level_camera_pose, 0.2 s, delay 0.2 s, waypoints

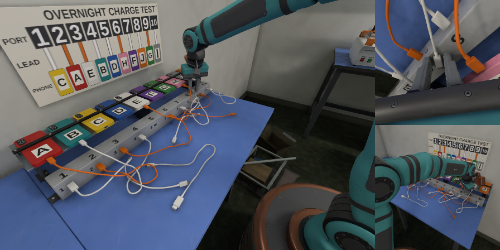R 22 333 736, -5 98 18, -96 0 -28, 22. Camera 403, -1 59 80, 100 2 0
R505583434495598518404500472022

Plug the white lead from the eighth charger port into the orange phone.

R505581433495598518404500472000
